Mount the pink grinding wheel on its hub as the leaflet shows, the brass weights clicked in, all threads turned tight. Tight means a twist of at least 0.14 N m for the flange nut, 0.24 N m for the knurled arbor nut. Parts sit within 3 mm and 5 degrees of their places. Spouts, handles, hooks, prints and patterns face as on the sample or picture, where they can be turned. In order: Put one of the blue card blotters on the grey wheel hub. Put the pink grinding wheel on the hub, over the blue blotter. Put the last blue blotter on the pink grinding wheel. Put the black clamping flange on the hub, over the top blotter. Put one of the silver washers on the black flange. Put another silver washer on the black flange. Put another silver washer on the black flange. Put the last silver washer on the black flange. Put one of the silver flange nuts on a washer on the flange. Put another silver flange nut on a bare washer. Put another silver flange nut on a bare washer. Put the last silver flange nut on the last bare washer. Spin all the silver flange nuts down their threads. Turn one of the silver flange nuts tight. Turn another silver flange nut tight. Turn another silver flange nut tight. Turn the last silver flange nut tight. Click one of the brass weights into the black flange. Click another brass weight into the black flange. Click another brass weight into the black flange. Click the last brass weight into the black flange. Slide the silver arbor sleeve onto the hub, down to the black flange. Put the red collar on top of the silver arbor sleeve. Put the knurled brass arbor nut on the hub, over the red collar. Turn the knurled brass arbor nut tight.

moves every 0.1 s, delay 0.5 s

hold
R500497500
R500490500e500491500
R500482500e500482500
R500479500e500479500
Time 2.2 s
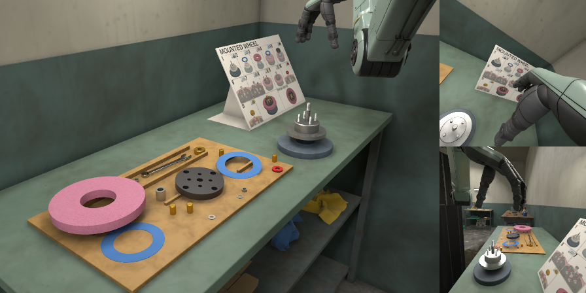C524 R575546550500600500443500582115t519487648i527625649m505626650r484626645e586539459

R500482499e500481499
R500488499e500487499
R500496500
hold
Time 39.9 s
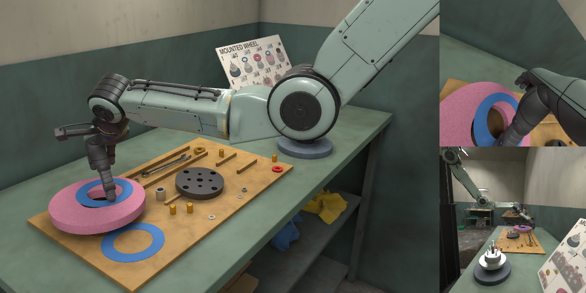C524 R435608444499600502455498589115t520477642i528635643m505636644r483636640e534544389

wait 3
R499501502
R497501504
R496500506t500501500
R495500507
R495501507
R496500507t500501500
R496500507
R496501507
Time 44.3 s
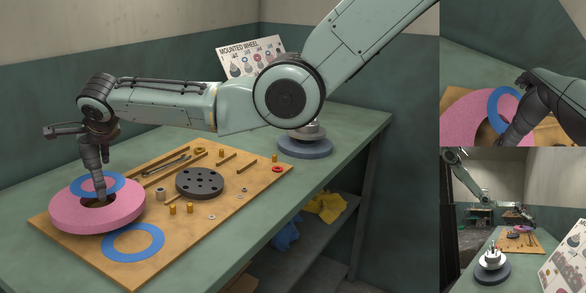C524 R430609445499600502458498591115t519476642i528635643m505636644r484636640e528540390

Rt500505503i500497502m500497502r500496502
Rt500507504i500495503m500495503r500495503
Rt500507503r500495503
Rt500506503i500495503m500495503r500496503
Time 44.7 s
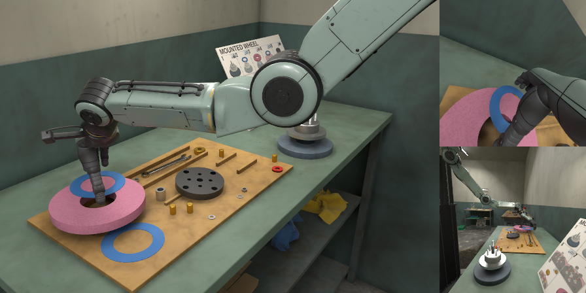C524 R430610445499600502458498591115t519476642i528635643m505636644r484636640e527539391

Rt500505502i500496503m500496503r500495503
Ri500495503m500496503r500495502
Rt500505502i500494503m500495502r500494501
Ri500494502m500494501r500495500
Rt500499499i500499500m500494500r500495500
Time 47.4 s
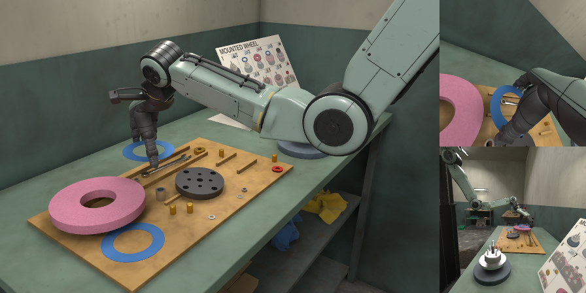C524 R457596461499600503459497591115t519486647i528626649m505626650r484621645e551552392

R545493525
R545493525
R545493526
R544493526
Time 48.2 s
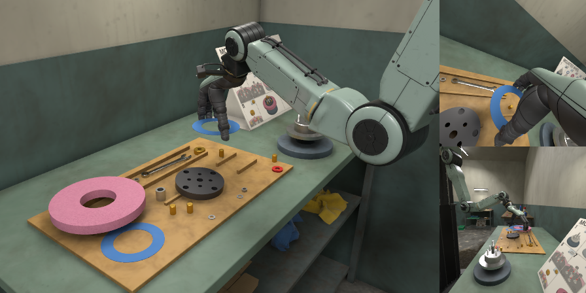C524 R500589485499600502460498592115t519486647i528626649m505626650r484621645e569557394

R544493525500501500500
R544493525
R545492526
R545492526
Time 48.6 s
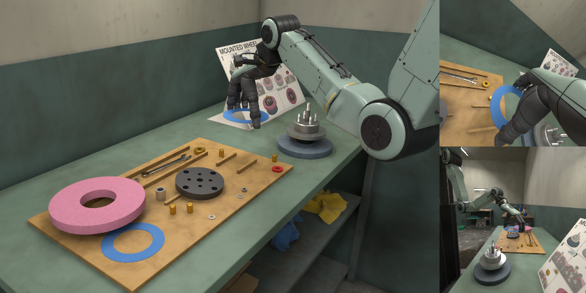C524 R518586495499600502460498592115t519486647i528626649m505626650r484621645e574557398

R544493525
R541496523501501499500
R536498520
R524501514
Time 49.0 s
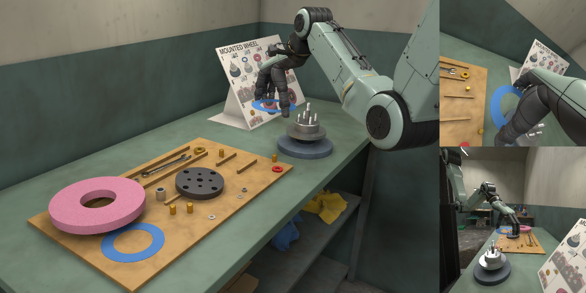C524 R540582508499600502461498592115t519486647i528626649m505626650r484621645e579556404

R513504508
R505503503
R501501501
hold
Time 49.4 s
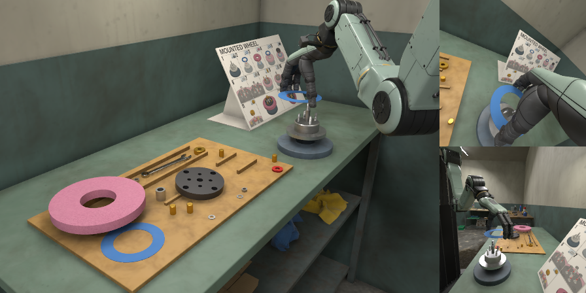C524 R560580520499600502462498592115t519486647i528626649m505626650r484621645e584553412

hold
hold
hold
hold
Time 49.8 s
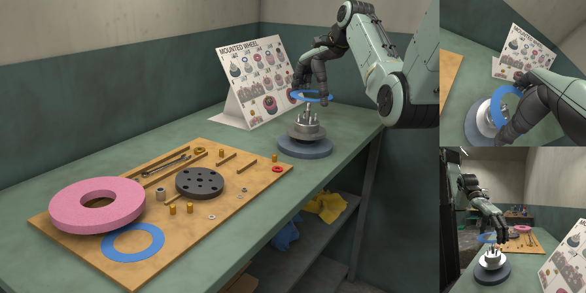C524 R567581524499600502462498592115t519486647i528626649m505626650r484621645e587552415

R498506499
R497514498500500499500
R497524498
R497530499501500499500
R499531499
R500528499
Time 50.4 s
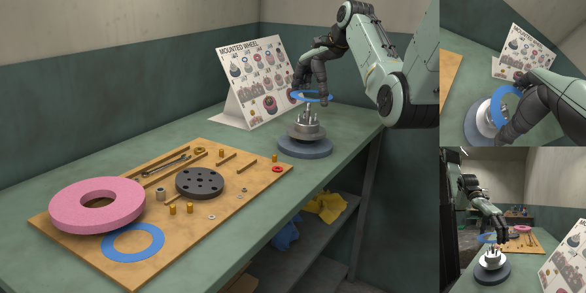C524 R567581524500600503462497592115t519486647i528626649m505626650r484621645e587552415

R500521500
R500514500
R500513500
R500516499
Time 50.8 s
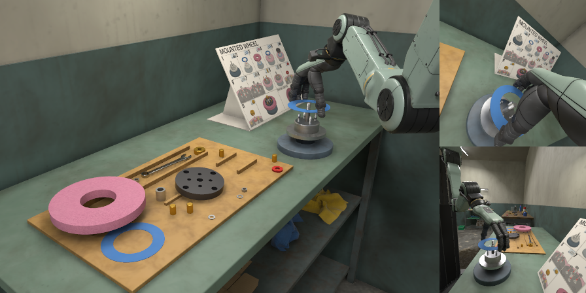C524 R566591523501600503462498592115t519486647i528626649m505626650r484621645e586553412

R500515499
R500512500
R500506500
hold
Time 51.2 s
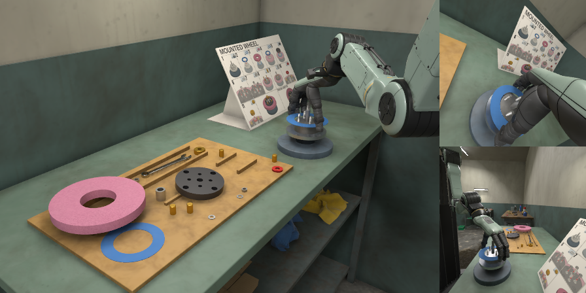C524 R566600523501600503462498592115t519486647i528626649m505626650r484621645e586554410

hold
hold
hold
hold
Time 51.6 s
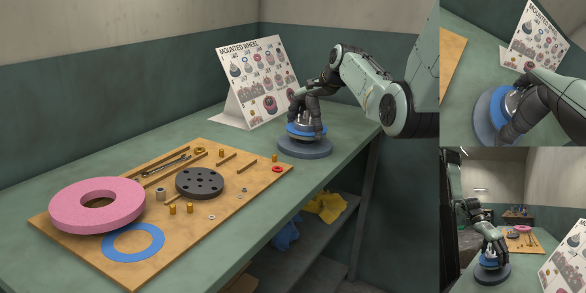C524 R566607523501600503462498592115t519486647i528626649m505626650r484621645e586554410

Rt500499500
Ri500501500m500501500r500501500
Rt500499500i500501499m500501499
Rt500499500i500502499m500502499r500502500
Rt500497499i500504497m500504498r500505500
Rt500494497i500508495m500507496r500510497
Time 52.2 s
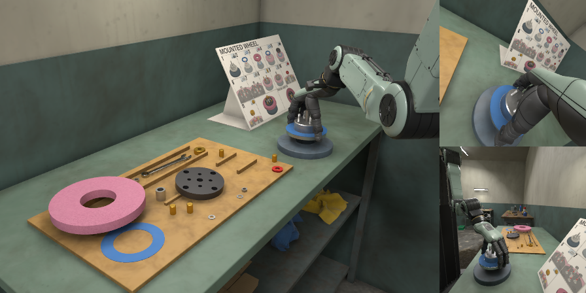C524 R566607523501600503462497592115t519486647i528626649m505626650r484621645e586554410

Rt500493495i500510493m500509494r500512495
Ri500508495m500506496
Rt500499498i500503498m500502499
Ri500500501m500499501
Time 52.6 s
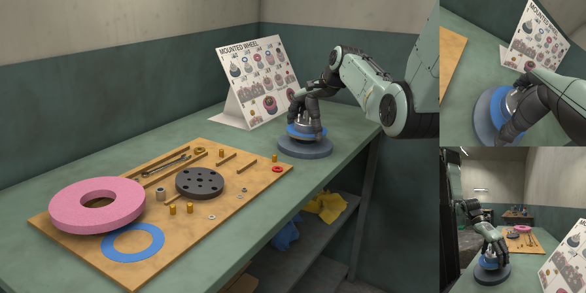C524 R566607523501600503462497592115t519485647i528627648m505627649r484622645e586554410

Ri500498502
Ri500497502
hold
hold
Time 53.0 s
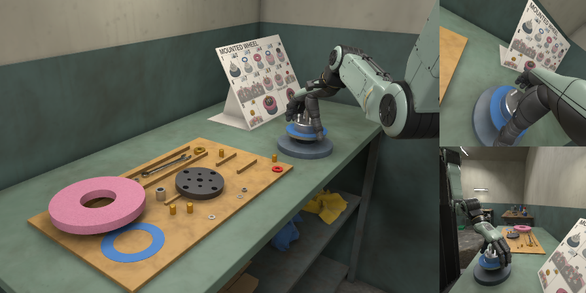C524 R566607523501600503462497592115t519478643i528637641m505636644r484634641e586554410

hold
R499494500t500503502i500498502m500497502r500496502
R497487499t500506504i500494504m500493504r500493504
R488479494t500509505i500491505m500490505r500490505
R478475487499500500500t500511505i500490505m500489504r500489503
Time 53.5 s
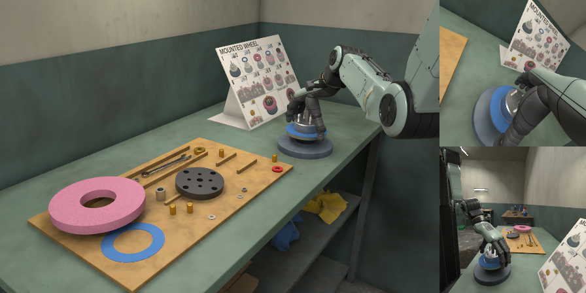C524 R566607523501600503462497592115t519478642i528634643m505635644r484635640e586554410

R467480481t500511503i500489503m500489502r500489502
R459489477499500499500t500510502i500489502m500489501r500490500
R455497474498500499500t501508500i500491500m500489499r500490500
R454500475498499500500t500503500i500492500m500489500r500490500
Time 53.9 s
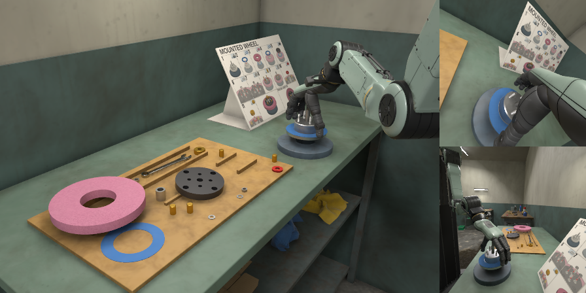C524 R565604523501600503462497592115t519480644i528633645m505632646r484632642e586554410

R454503475498499500500t500502500i500491500m500490500r500494500
R454503474t500505500i500496500m500495500r500495500
R455502474499500501500t500508500i500496500m500497500r500496500
R455503474498500501500t500510500i500496500r500496500
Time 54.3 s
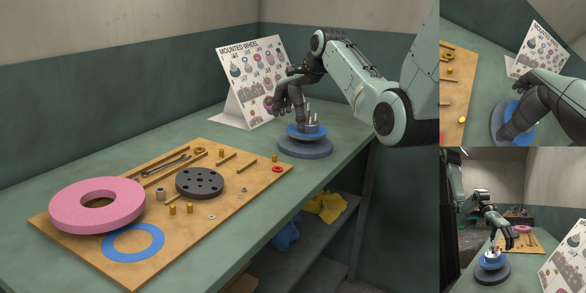C524 R549596514502600502462499593102t519495649i527616650m505616650r484616645e582556405

R455503475498499500500t500512501i500492500m500495500
R455503475t500500499i500501500m500499500
R454503475498500500500t500500499i500501500
R455503474t500498500i500502500m500502500
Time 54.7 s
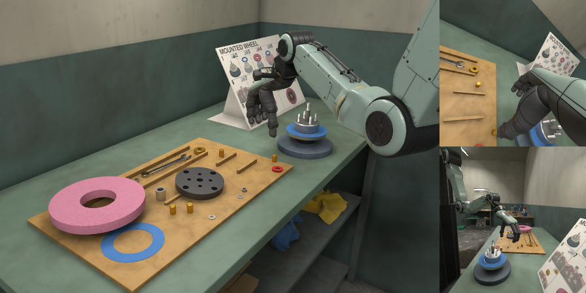C524 R529597502502600500462501592087t519500649i527608650m505605650r484608645e577557399

R455502475499499500500
R454502475499499500500
R455502475498500501500
R455503474
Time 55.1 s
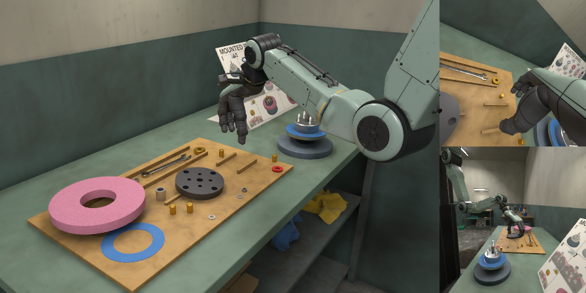C524 R509598491503600498461503592075t519509649i527604650m505603650r484605645e572557396

R455502474498499500500
R455502474
R455502475
R455503475499500500500
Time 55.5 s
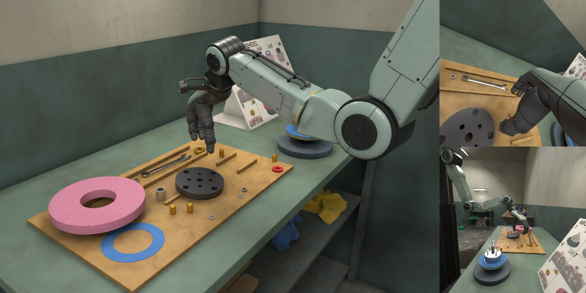C524 R491599481503600497461504592077t519508649i527605650m505604650r484605645e564556396

R454502475498500500500
R455502475
R455503474499499501500
R456503474499499501500
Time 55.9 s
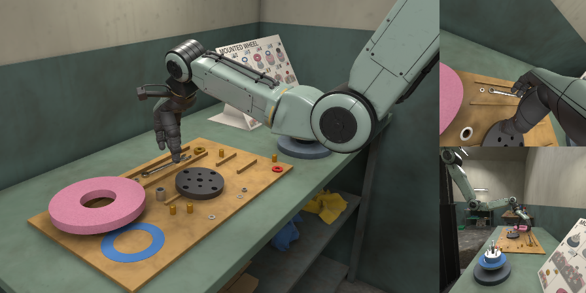C524 R468600467504600494460507592077t519508649i527605650m505604650r484605645e553552396

R459504477499500500500
R465506480499500500500
R476507487499500501500
R487507493
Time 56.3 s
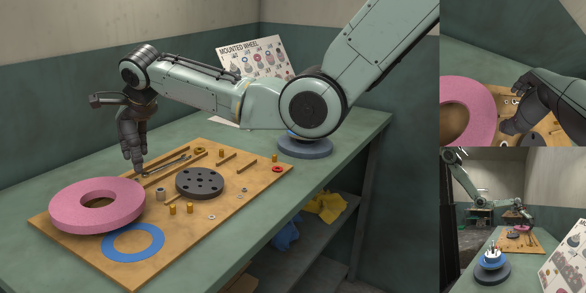C524 R448602456504600492460509591077t519508649i527605650m505604650r484605645e540546396

R495504497
hold
hold
hold
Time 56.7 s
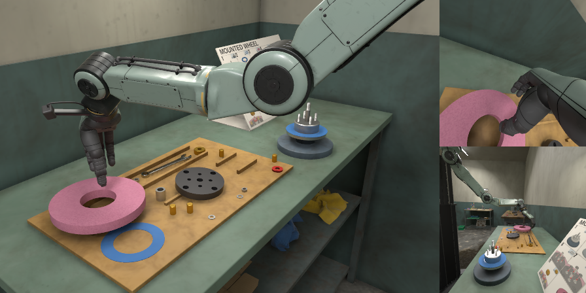C524 R431604446505599491460510591077t519508649i527605650m505604650r484605645e525536395

hold
hold
hold
R501503500
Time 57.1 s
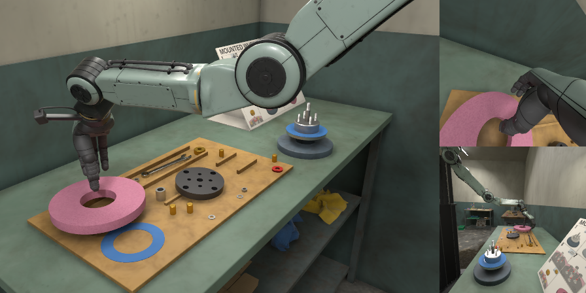C524 R428606445504599490460510591077t519508649i527605650m505604650r484605645e522533395

R501506500
R501510500
R501512500
R501510500
R500506500500499500500
hold
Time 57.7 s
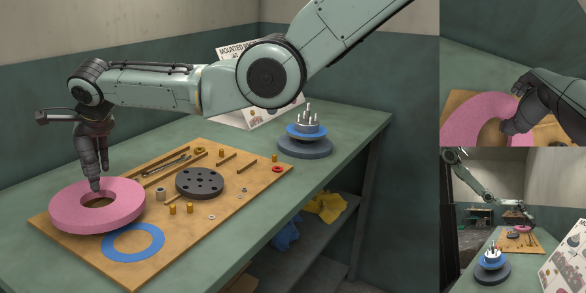C524 R429606445504599490460510591077t519508649i527605650m505604650r484605645e522534395

hold
hold
hold
Rt500502500i500498500m500496500r500496500
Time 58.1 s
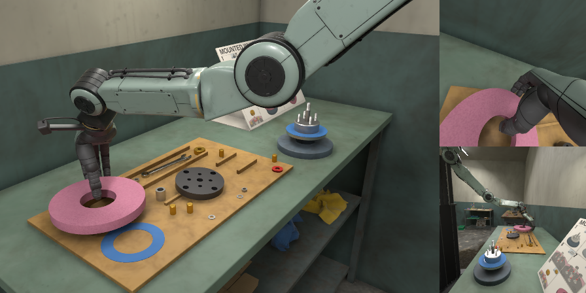C524 R429611445504599490460511591077t519508649i527605650m505604650r484605645e522533395

Rt500503500i500496500m500495500r500495500
Rm500495500r500495500
Rt500503500i500496500m500495500r500495500
Rt500503500i500496500m500495500r500495500
Rt500503500i500496500m500495500r500495500
Rt500503500i500496500m500495500r500495500
Rt500503500i500495500m500495500r500495500
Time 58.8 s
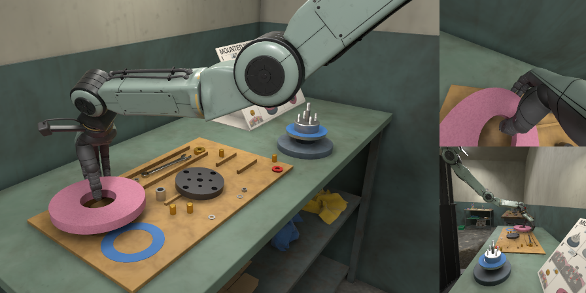C524 R429612445504599490459511591073t520509649i527603650m505601650r484602645e522533395

Rt500504500i500495500m500500499r500495500
Rt500504500i500499500m500501500r500495500
Rt500505500r500495500
Rt500510499i500493499m500496500r500498500
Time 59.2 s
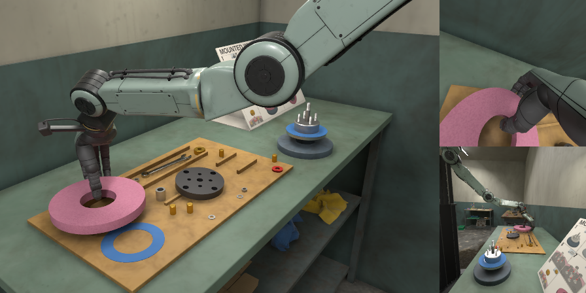C524 R429612445504599490459511591065t520512649i527599650m505596650r484596645e522533395

Rt502531493i499480496m500489497r500496499
Rt504550483i499468492m500484495r500493498
Rt505555480i499466491m501483495r501491498
Rt506556479i500464490m501481495
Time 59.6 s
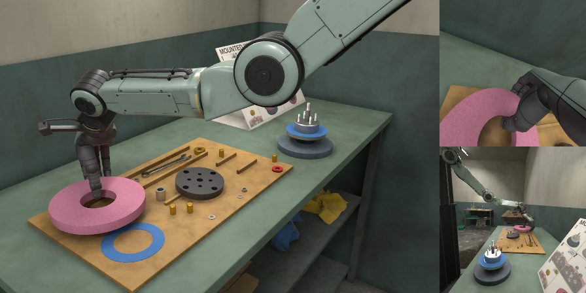C524 R429612445504599490459511591059t520516649i527594650m505594650r484589645e522533395

hold
hold
Rt505555478
hold
hold
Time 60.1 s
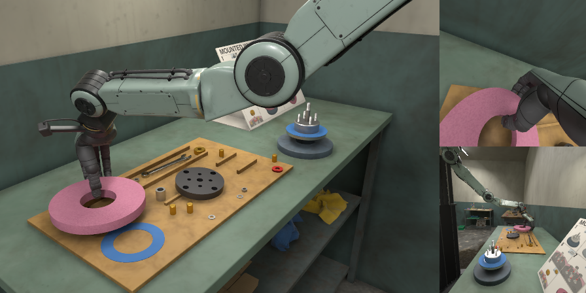C524 R429612445504599490459511591053t520520649i527593650m505592649r483587645e522533395

hold
R501493501
R504486503
R513478510500499500500
R523472517499497499500
R533469523498496499500
R540473529498496499500t501556478m500483495
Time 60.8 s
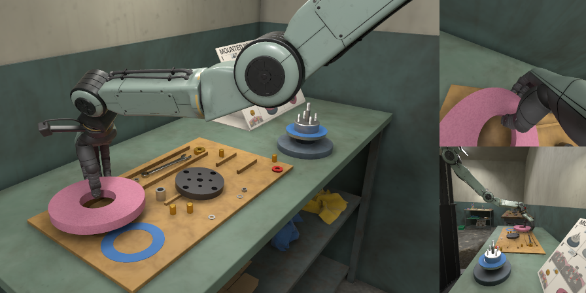C524 R429612445504599490459510591053t521520649i528593650m505592650r484587645e522533395

R543481531497495499500
R543486532497495499500
R543487532497495499500
R544486531497495499500
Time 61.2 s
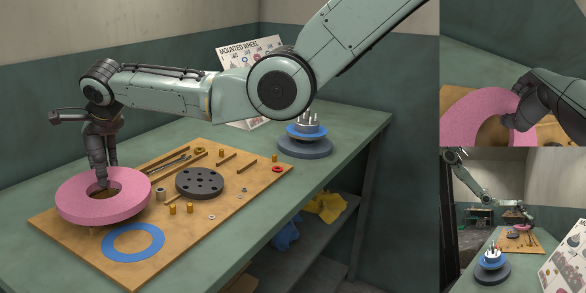C524 R433606448504600492458509590053t523519649i527593650m505591650r484585645e529539395

R544486531498495498500
R544486531498495498500
R544486531497495498500
R544487531497495498500
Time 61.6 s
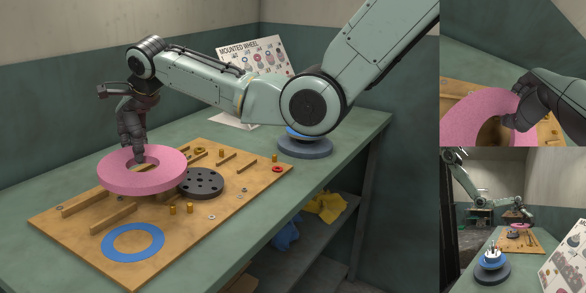C524 R450598461504600492452509587053t522519649i527593650m505591650r484585645e542547398

R544486532498495498500
R544487531498495498500t501557478m501483495
R544486531498496498500
R544486530497496498500
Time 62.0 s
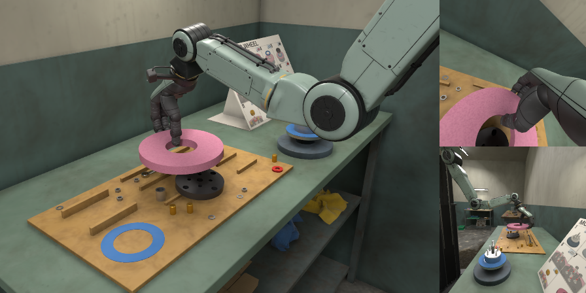C524 R472593477505600492444509583053t522519649i527593650m505591650r484585645e553550402

R543486531498495498500
R543486531498495498500
R544486531497495497500
R544486531497495496500
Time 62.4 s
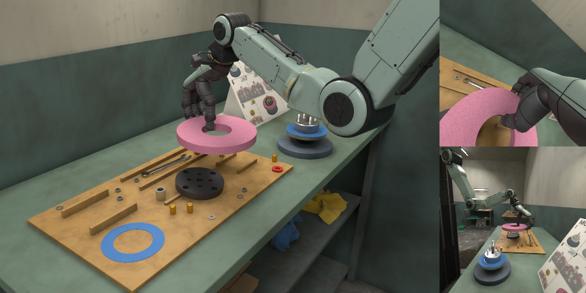C524 R492588491506600492438510578053t521519649i527593650m505591650r484585645e561551408

R543486530497495497500
R543486530498495498500
R544486531498496498500
R544487531498496497500
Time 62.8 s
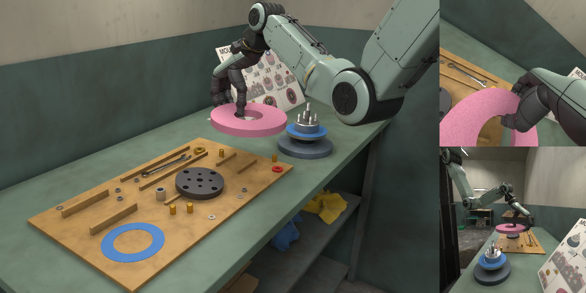C524 R511584505507599492432510573053t521519649i528592650m505591650r484586645e567549416

R541488529498495497500
R537491526498496497500
R527495518499497497500
R516499510499498498500
